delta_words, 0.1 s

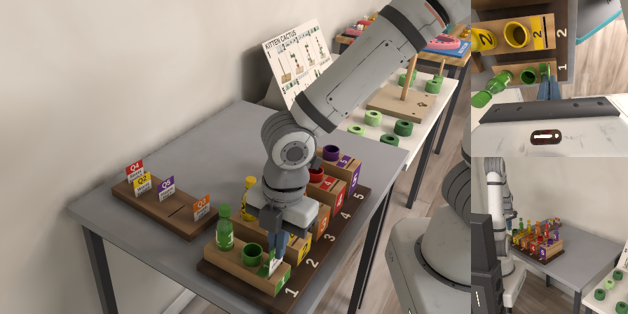R 81 533 529, 0 100 0, 82 0 -57, 2. Base. Camera 1417, 1 54 84, 100 -1 0

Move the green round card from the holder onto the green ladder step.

R down 3 near 1 close 2
